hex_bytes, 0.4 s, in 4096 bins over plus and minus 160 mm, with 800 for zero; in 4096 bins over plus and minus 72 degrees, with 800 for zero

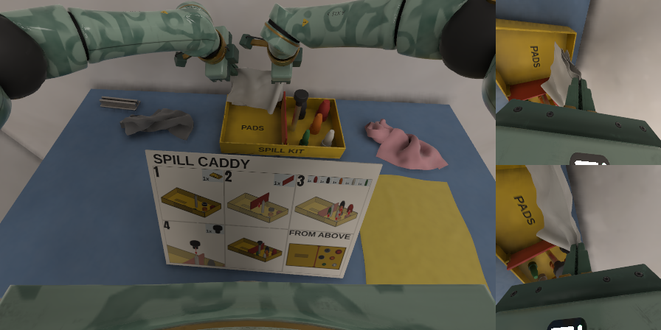R 92 388 557, 11 82 56, 5 -57 82, 2. L -40 385 564, 30 78 54, 5 -58 81, 3. Base. Head 0 57. Camera 592, 0 84 54, 100 0 0

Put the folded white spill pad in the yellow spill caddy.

7FE7E287F7EF7F0806FFF81E7DA8777EF7EF80CFFF800800800800800
